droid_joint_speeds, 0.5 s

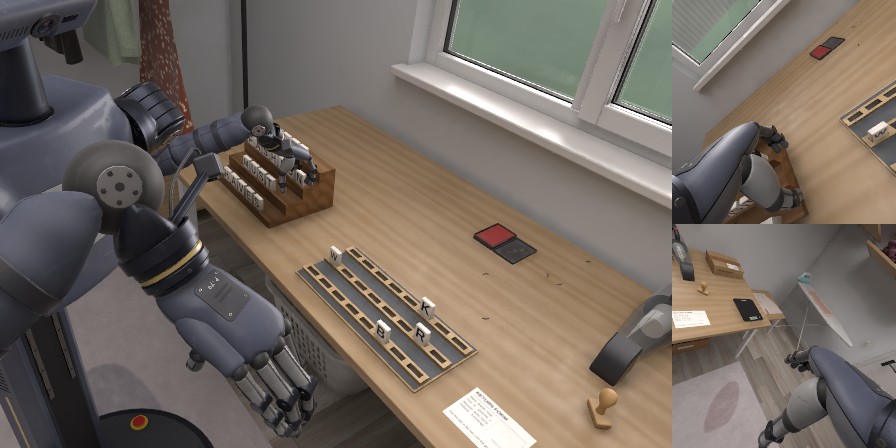R joints 102 50 -68 112 76 -98 58, 513 -203 1225, 0 0 -100, 100 0 0, 96, tips 15 -12 123, 21 106 124, 4 106 125, -13 107 122, -28 104 102. L joints -40 24 65 128 35 -84 29, 203 598 928, 1 0 -100, -53 -85 0, 63, tips 15 -8 124, 24 -85 125, 6 -86 125, -10 -41 66, -22 -39 60. Torso joints 720. Base. Camera 680 -490 1646, -26 78 -58, 93 36 8

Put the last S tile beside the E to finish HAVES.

done
